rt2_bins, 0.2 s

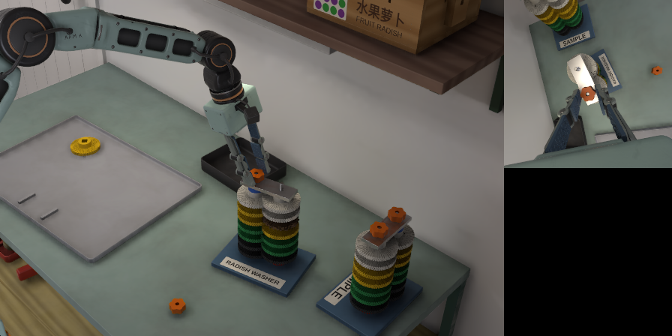R 673 -106 239, 18 -22 -96, -98 -6 -17, 34. Base. Camera -165 -939 1116, 57 57 -59, 71 -70 0

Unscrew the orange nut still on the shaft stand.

0 129 127 128 123 134 186 202 128 128 128
